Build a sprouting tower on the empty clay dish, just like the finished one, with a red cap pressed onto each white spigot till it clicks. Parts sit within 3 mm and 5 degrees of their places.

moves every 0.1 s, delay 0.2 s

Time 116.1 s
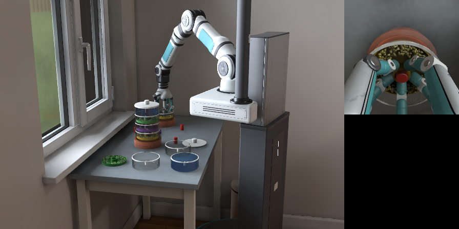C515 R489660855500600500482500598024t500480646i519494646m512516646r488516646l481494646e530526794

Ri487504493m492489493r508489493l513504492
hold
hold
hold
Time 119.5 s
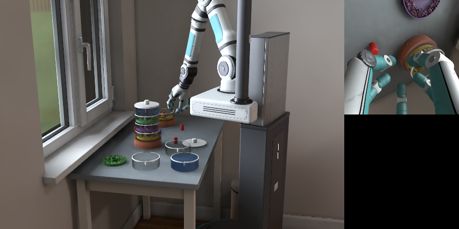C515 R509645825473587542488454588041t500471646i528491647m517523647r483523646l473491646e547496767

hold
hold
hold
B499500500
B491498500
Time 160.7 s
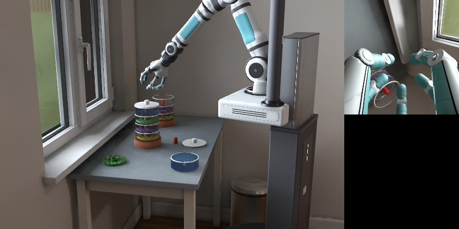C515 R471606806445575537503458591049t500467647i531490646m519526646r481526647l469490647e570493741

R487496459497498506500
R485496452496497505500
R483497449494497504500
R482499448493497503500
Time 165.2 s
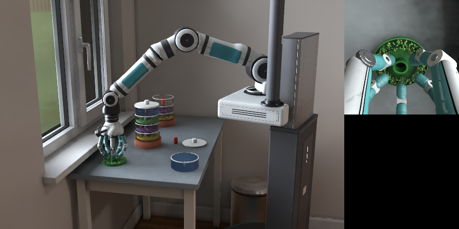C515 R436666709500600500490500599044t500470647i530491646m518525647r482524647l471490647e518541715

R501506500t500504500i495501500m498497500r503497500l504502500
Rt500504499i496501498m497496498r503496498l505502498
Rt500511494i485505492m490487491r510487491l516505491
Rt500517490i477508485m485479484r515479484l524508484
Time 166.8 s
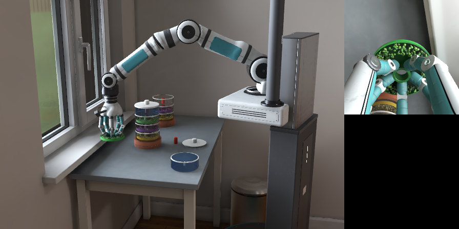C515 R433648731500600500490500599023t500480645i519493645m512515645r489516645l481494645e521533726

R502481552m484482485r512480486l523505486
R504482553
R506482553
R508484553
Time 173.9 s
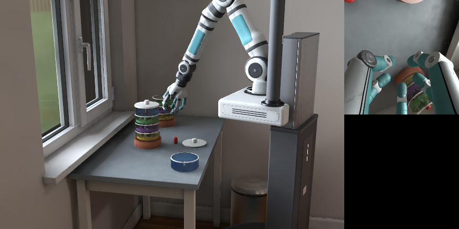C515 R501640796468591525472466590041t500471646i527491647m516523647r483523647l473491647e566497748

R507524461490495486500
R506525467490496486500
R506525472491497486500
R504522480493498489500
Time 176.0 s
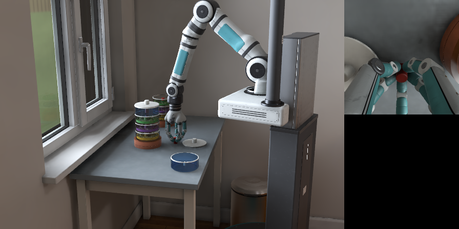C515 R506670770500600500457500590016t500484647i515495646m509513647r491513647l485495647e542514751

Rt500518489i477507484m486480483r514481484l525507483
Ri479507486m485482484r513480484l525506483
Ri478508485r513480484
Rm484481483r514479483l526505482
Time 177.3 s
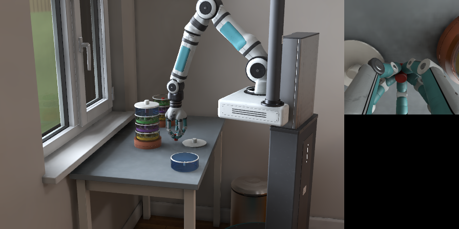C515 R507663766500600500457500590012t500485646i513495645m508511646r492512646l486496646e546508747

R507489452
R507490452
R507492452
R507493451t500517489l527504481
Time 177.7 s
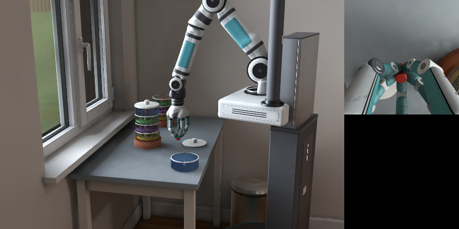C515 R509657745500600501457499590012t500485646i513495645m508511646r492512646l486496646e550502734

R507495451
R507496451
R507497451
R507497451t500518489i477509484m483481483r514478483l528504480
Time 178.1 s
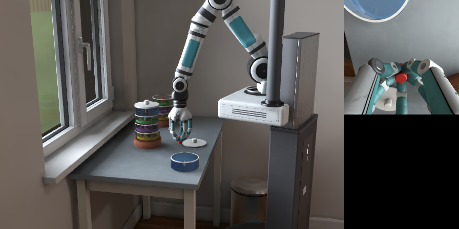C515 R512654721500600501457499590012t500485646i513495645m508511646r492512646l486495646e554498719

R507499451
R506501454
R505504464
R503506476
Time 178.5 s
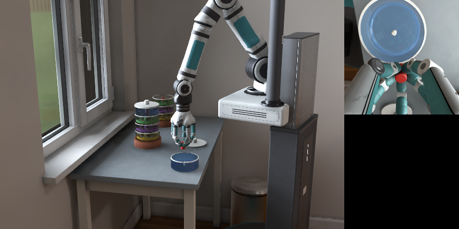C515 R514653702500600501456499590012t500485646i513496645m508511646r491511646l486495646e555498711

R502504488
Ri478507484m486480483r515479482l528506479
hold
hold
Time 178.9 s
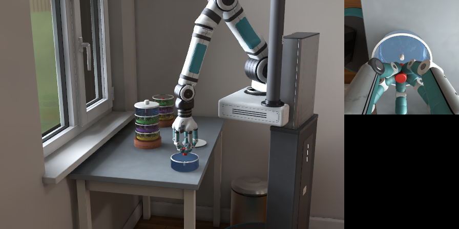C515 R515655691500600501457499590012t500485646i513496645m507511646r490511646l486494646e554500705

Ri478506485r516480483l528507480
R501501500
R500508500
R499516500
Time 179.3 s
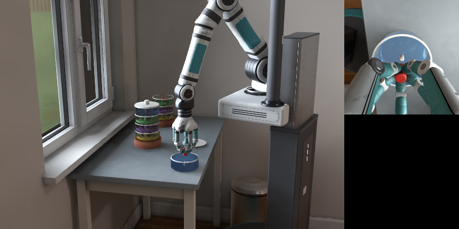C515 R515655691500600500456500590012t500485646i513496645m507511646r491511646l486494646e554500705

R500518501
R501516501
R501513501
R501512500t499518489i478505485m487480484l528507479
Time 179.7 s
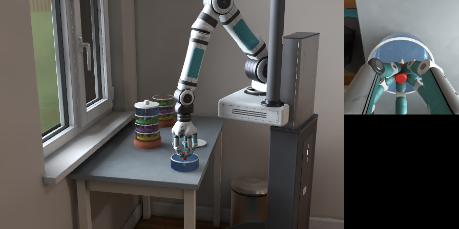C515 R515661690500600500456500590012t500485646i513496645m507511646r491511646l486494646e549503703

R501510500
R501509500
R501509501
R501511501
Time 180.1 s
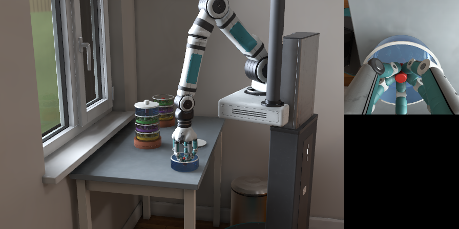C515 R515667690500600500457500590012t500485646i513496645m507511646r491511646l486495646e545507701

R501511501t500519488i476508482m485479481r516479481l526509481
hold
Rt500520487i475508481m485477480r517477480l528510479
Rt500521486i474509480m484476478r519476478l530510477
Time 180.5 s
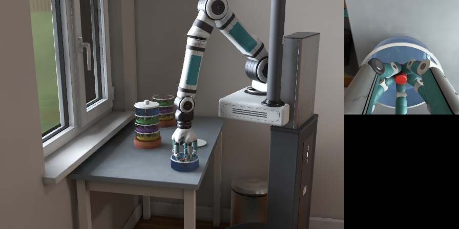C515 R515668690500600500457500590011t500486646i512496644m506511645r491511645l485495646e544508701

R502507501t500522485i472509478m483474476r520474476l532510475
R502497502i472509477m483473475r520474475
R501485504t500523485i471509477r520473475l533510475
R501470514t500523484l533510474
R501460526
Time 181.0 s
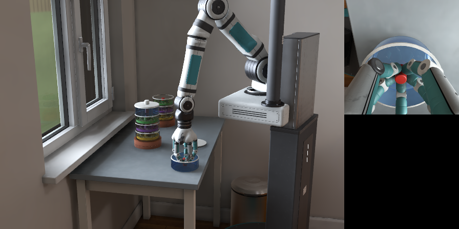C515 R515667691500600500457500590012t500486645i512496644m507511645r491512645l485496646e544508701

R502462537t500523484i472510477m482474475r520474475l533510474
R501469544t500522485m482475476r520474476l532509475
R499474547
R499477548i472509478
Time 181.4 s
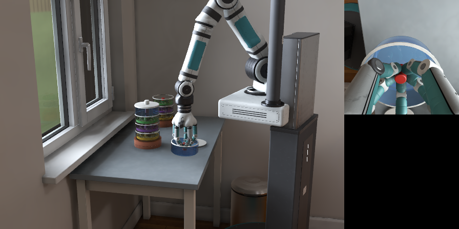C515 R515652703500600500457500590012t500486645i512496644m507511645r491512645l485496646e556498711

R499479549m482475477r519475476
R498481550
R497482551
R497483551
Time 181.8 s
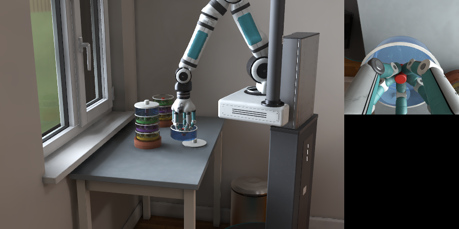C515 R514642724500600499457501590012t500486645i512496644m507511645r491512646l485496646e565492721

R496484552
R495485552
R495486552
R494487552
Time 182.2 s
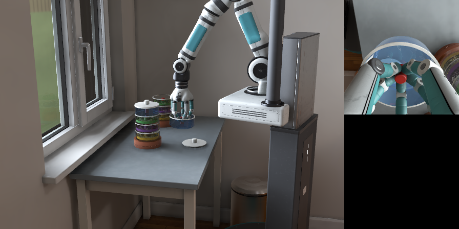C515 R513635746500600499457501590012t500486645i512496644m507511645r491512646l485496646e571491729

R493487552
R493487552t500521486i473509479m482476477r519475477l532509476
R493488552
R492489551
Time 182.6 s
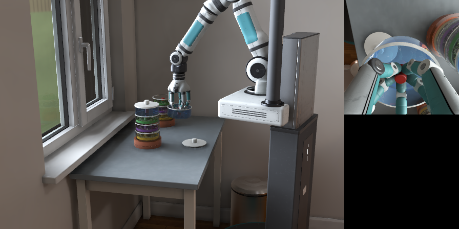C515 R510630768500600499457501590012t500486645i512496644m507511645r491512646l485496646e571491736

R491490551
R491490551
R491490551
R490490551
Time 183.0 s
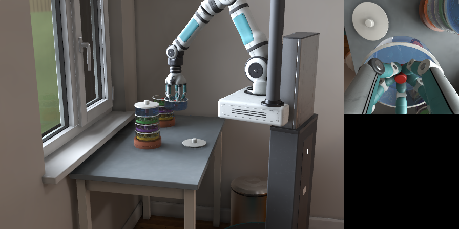C515 R506626791500600499456501590012t500486645i512496644m507511645r491512646l485496646e568495744

R489491551
R488493551
R487493551
R487494550
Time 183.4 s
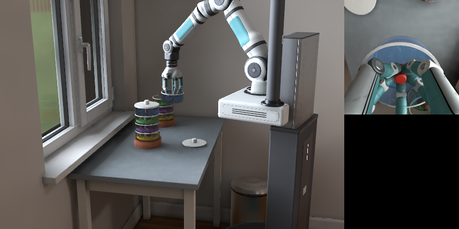C515 R501622813500600499456501590012t500486645i512496644m507511645r491512646l485496646e563500755

R487495550
R486496550
R485499549
R485502547
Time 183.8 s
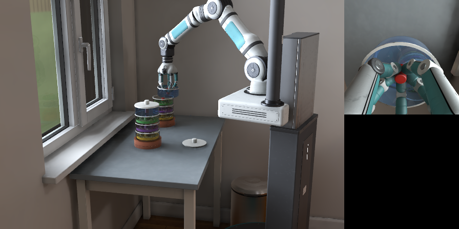C515 R495620835500600499457501590012t500486645i512496644m507511645r491512646l485496646e558510766

R488505536
R493508523
R497505511
hold
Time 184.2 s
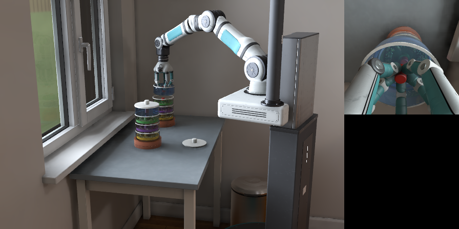C515 R490622853500600499456501590012t500486645i512496644m507511645r491512646l485496646e552526778

hold
hold
hold
hold
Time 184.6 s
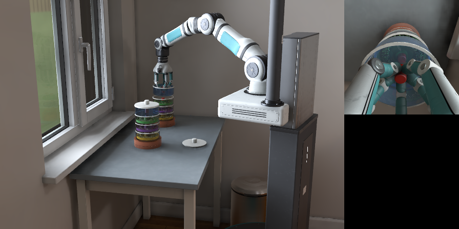C515 R489623855500600500456500590012t500486645i512496644m507511645r491512646l485496646e551529780

R500499499
R500498499
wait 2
R501499499
hold
R500502499500500499500m482477478r519476478
R500506499498499498500
R501509499497499498500
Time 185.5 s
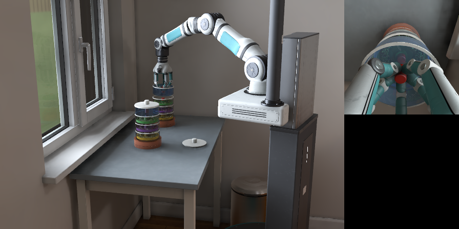C515 R489623855500600500457500590012t500486645i512496644m507511645r491512646l485496646e551529780

R501508500
R501507499
R501506499
R501505499
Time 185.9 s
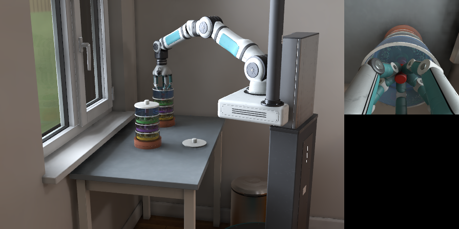C515 R489627855502600497456504590012t500486645i512496644m507511645r491512646l485496646e550533782

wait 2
R501500500t500511494i485505491m490487491r510487491l518505490
R501499500t500499500i499500500m500499500r500499500l501500500
R501499499i501500500m500501500r500501500l499500500
hold
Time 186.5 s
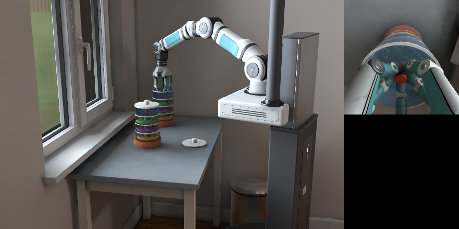C515 R489628855502600497456503590013t500485646i512496645m507512646r490512646l485496646e549534782

R501500499t500500499i500500499m500500499r500500499l500500499
Rt500499499i500500499m500500499r500500499l500500499
Rt500495499i504498499m503504499r497503499l496498499
Rt500490500i511496501m508509500r495508500l491497500
Rt500488501i515495501m510511500r492512500l488495500
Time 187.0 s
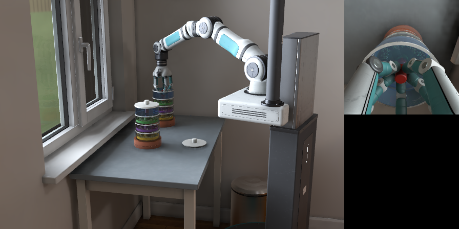C515 R489628855502600497456504590017t500483645i514495645m508514646r489514646l482495646e549534782

R501495499t500497501i505498502m504503501r498504501l497499501
R501485499t500498501i503499501m502502501r499503501l498499500
R501476499501500501500t500497500i503499501m502503501r499502501l497499500
R502471498503500502500t500495500i505499500r498503500
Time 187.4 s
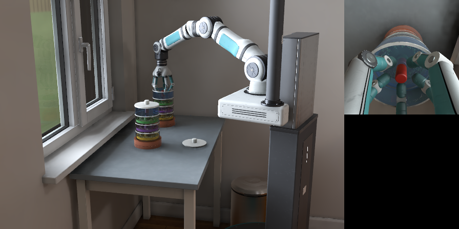C515 R489627855503600497456504590037t500474646i525492646m515522646r484522646l474492646e550533782

R504473493505500504500m503503500r498503500
R507480485507500506500
R511487477509500508500m501501500
R514494473510500509500
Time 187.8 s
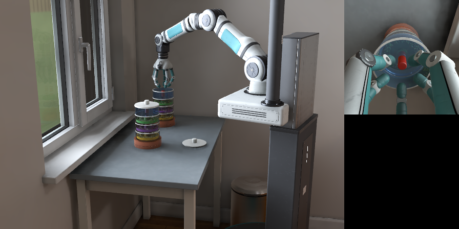C515 R489616853498600503456496590044t500470646i529491646m518524646r482524646l471491646e553525778

R516500470511500510500
R517505467511500510500
R518508463512500511500
R519511461512500512500
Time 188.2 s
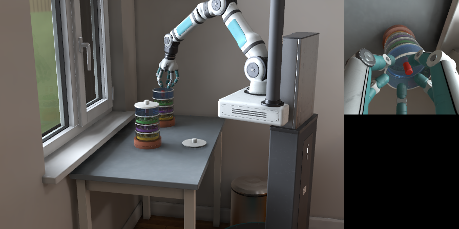C515 R496615840482596521458474587045t500469646i530491646m518525646r482525646l471491646e565503761

R520514461511500512500
R519515464509500511500
R516514469505499507500
R514513472
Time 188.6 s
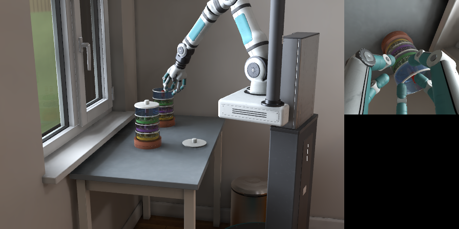C515 R502620825468588535464454581045t500469646i530491646m518525646r482525646l471491646e572495751

R515515469496500498500
R518518463492500495500
R520521459491500493500
R520523457491499493500
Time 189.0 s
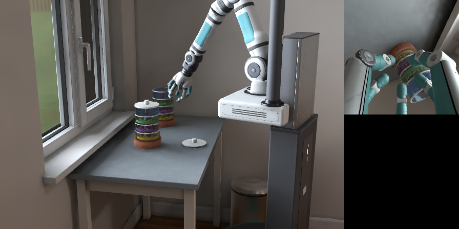C515 R508626812466588534464454582045t500469646i530491646m518525646r482525646l471491646e575492746

R520524458491499493500
R520525458491500492500
R519527459491500492500
R519528460491500492500
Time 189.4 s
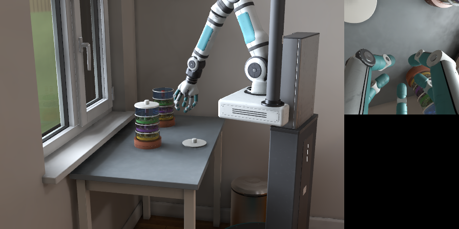C515 R517637793475594522460469586045t500469646i530491646m518525646r482525646l471491646e575492743

R519529461492500492500
R518529463493500492500
R514527470493500492500
R511524478493500492500
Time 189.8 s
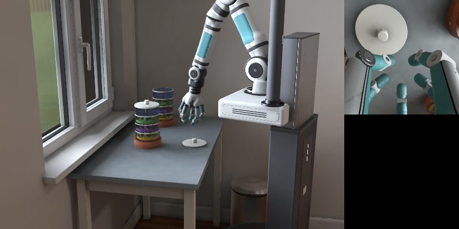C515 R525650775487599511457485589045t500469646i530491646m518525646r482525646l471491646e568494744

R507520486494500493500
R504514492496500494500
R502507497498500497500
hold
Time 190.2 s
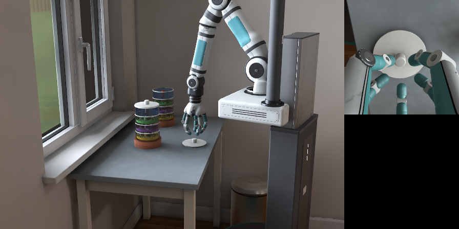C515 R529660766499600502456498590045t500469646i530491646m518525646r482525646l471491646e559500747

R501499501
hold
hold
hold
R501499501
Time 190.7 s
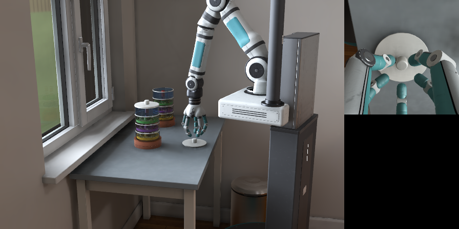C515 R529661766500600500456500590045t500469646i530491646m518525646r482525646l471491646e557502748

hold
hold
R501506500
R501512500t500503500i497501500m498497500r502497500l503501500
R501515500t500507500i493502500m496494500r504494500l507502500
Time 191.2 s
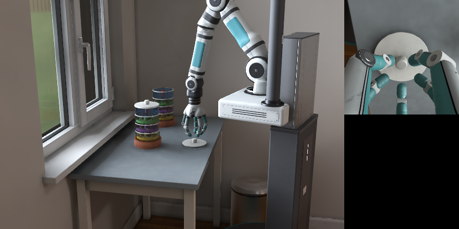C515 R529661766500600500456500590045t500469646i530491646m518525646r482525646l471491646e557502749

R501515500t500510500i490503500m494492500r506491500l510503500
R502512500t500511500i489503500m493491500r506491500l511503500
R501507500t500507497i489503495m493491495r507490495l511503495
R501503500t500499500i499500500m500499500r501499500l501500500
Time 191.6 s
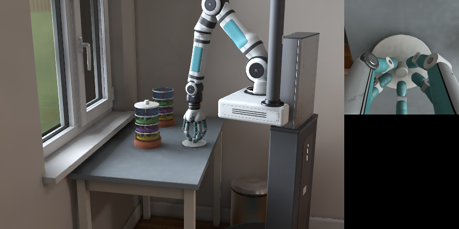C515 R529668766500600500456500590031t500477646i523493647m514519647r486519647l477493647e552506752

Rt500499501i500500501m501501501r500501501l500500501
Rt500508498i490504496m494492496r506492496l509504496
Rt500521488i474509482m483477482r517477481l526509482
Rt500529479i463512467m476468467r523468466l537512467
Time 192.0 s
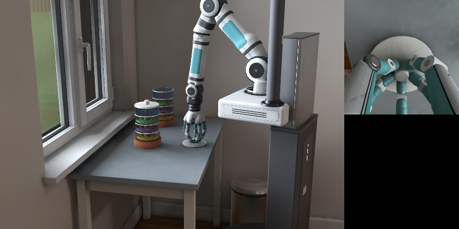C515 R529669766500600500456500590024t500479646i519494646m512516646r488516647l481494646e550508753

R501497500t500522485i469510476m481474476r519474475l531510476
R501487501t500519488i473508481m484477480r517477480l526509481
R500475502t500518489i474508482m484477481r517478481
R498462506m485478481l525509482
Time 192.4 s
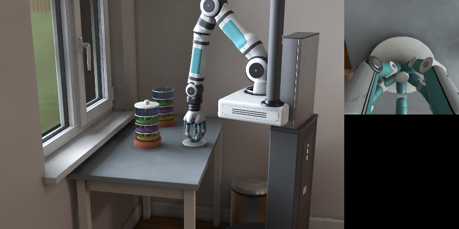C515 R529668766500600500456500590016t500484645i516495644m509513645r490513645l485495644e550508753

R496454511t500518489i475508482m485478482
R493452518t500517489i475507482r516479482l524508483
R490454524i475507483m485479483
R487458530i476507483r515479483l524508484
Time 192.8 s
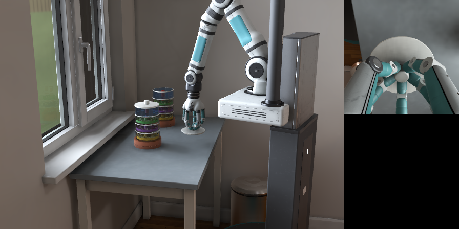C515 R528652770500600501456499590016t500484645i516495645m510513645r490513645l485495644e562498746

R485461534
R484465537
R483468538
R482471540
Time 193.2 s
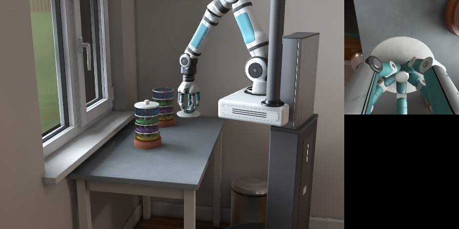C515 R521632785500600500456500590016t500483645i516495645m509513645r490513645l484495645e573492743

R481474542t500517490i476507484m486480484r516480483l523508484
R481477544
R481478544
R480480545
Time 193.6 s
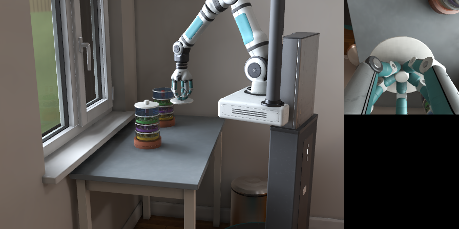C515 R513622801500600500456500590016t500483645i516495645m509513645r490513645l484495645e572494747

R480483545
R479485546t500516490i477507485r515481484
R479487547
R479490547m487481485l522508485
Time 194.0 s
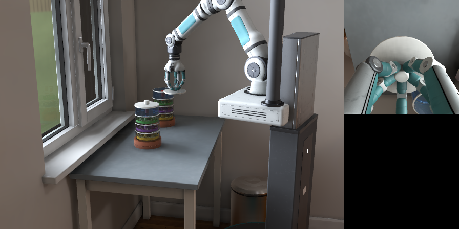C515 R504614821500600500456500590016t500483645i516495645m510513645r490513645l484495645e566499756

R479492547
R479496547
R480501544
R485507534
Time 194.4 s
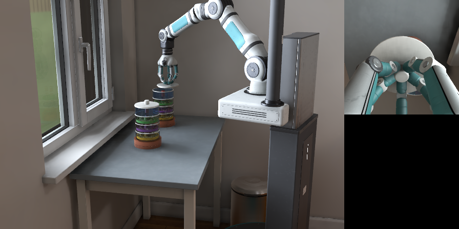C515 R495610842501600500456500590017t500483645i516495645m510513645r490513645l484495645e559511768

R491510521
R496507509
hold
R501498500
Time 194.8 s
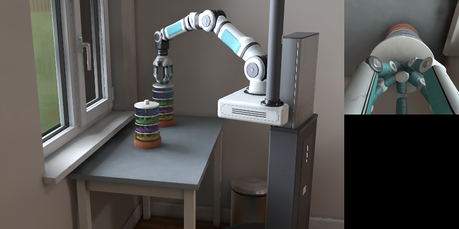C515 R489614855501600500456501590017t500483645i516495645m510513645r490513645l484495645e553525778

hold
R501500499
R500505499
R500510499
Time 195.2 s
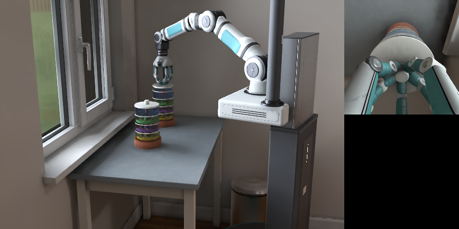C515 R489614855500600500456500590017t500483645i516495645m510513645r490513645l484495645e552526779

R501510499
R501508499
R501506499
R501506499
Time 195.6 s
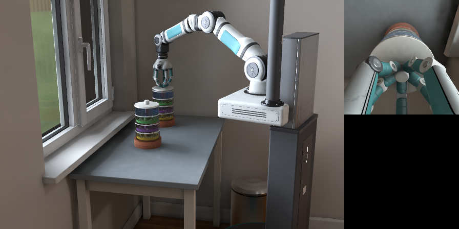C515 R489618855500600500456500590017t500483645i516495645m510513645r490513645l484495645e552527779

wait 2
Ri477506484
hold
Rt500513493i482505489m489485489r511485489l518506489
R501499500t500504498i493502497m496495497r504495497l506502497
Rt500499500i501500500m501500500r500501500l499500500
